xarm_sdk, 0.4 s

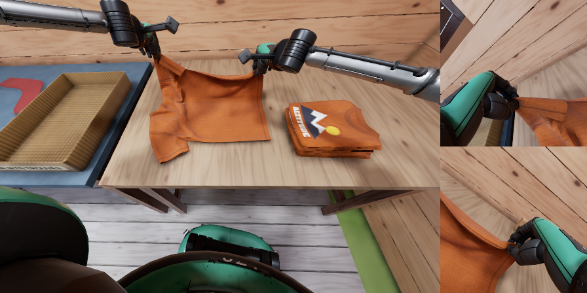R 673 -4 923, 35 13 -93, 90 23 37, 0, tips 17 46 122, 22 60 126, 4 56 124, -12 53 122, -27 55 109. L 653 347 971, 35 15 -92, -86 -34 -38, 0, tips 15 -46 121, 20 -59 125, 4 -56 125, -12 -53 121, -28 -55 109. Base. Head 11 46. Camera 160 16 1220, 53 14 -84, 20 -98 -4
right.set_servo_cartesian([672.9, -3.7, 922.7, 158.2, -2.4, 105.3])
right.set_gripper_position(0)
right.move_thumb(17.5, 46.4, 122.1)
right.move_index(22.1, 59.9, 125.8)
right.move_middle(4.0, 56.0, 123.8)
right.move_ring(-12.3, 53.1, 121.6)
right.move_little(-27.1, 54.6, 109.2)
left.set_servo_cartesian([652.7, 347.3, 971.0, -157.4, 0.6, -68.2])
left.set_gripper_position(0)
left.move_thumb(15.1, -45.6, 121.5)
left.move_index(19.5, -59.4, 125.2)
left.move_middle(3.9, -56.3, 124.8)
left.move_ring(-12.4, -52.9, 121.4)
left.move_little(-27.9, -54.8, 109.3)
base.move(0.0, 0.0, 0.0)
head.move(11.5, 45.9)

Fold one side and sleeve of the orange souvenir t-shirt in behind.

right.set_servo_cartesian([614.3, -4.2, 980.1, 160.5, -8.1, 97.2])
right.move_thumb(18.8, 70.0, 109.2)
right.move_index(20.1, 41.8, 118.1)
right.move_middle(4.5, 50.3, 121.1)
right.move_ring(-12.3, 54.0, 121.6)
right.move_little(-27.0, 54.5, 109.2)
left.set_servo_cartesian([613.6, 350.0, 1007.9, -158.7, 8.6, -78.1])
left.move_thumb(19.4, -68.2, 109.5)
left.move_index(20.2, -42.4, 118.8)
left.move_middle(4.3, -49.1, 121.3)
left.move_ring(-12.4, -53.3, 121.4)
left.move_little(-27.8, -55.3, 109.4)
base.move(0.3, -0.1, 0.0)
